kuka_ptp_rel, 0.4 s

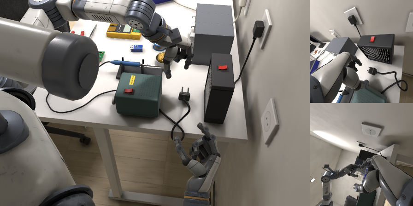R joints 9 58 -51 113 46 40 104, 383 -75 862, 6 88 47, 100 -7 0, 38, tips 15 11 124, 15 83 125, 6 43 74, -10 40 66, -21 39 59. L joints 101 45 -87 106 73 -76 67, 494 103 888, -5 -13 -99, -100 -1 5, 34, tips 15 -13 124, 15 -80 125, 6 -44 74, -10 -40 66, -22 -39 59. Torso joints 403. Camera 87 -321 1411, 40 52 -75, 80 -61 0

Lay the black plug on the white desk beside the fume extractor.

R: GRIP(37.4)
L: PTP_REL {A1 0.58, A2 0.22, A3 0.62, A4 0.35, A5 0.69, A6 -0.88, A7 -0.11}
L: GRIP(34.8)
